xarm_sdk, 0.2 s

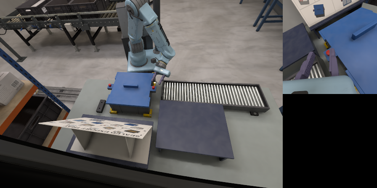R 474 115 187, 75 -53 -39, -58 -82 -1, 41. Base. Camera 1034 101 813, -59 -8 -80, 2 99 -12
arm.set_servo_cartesian([473.6, 114.8, 187.2, -178.9, -66.8, -36.3])
arm.set_gripper_position(481)
base.move(0.0, 0.0, 0.0)

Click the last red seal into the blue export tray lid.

arm.set_servo_cartesian([452.8, 129.5, 210.2, -179.2, -66.8, -36.1])
base.move(0.0, -0.2, 0.0)
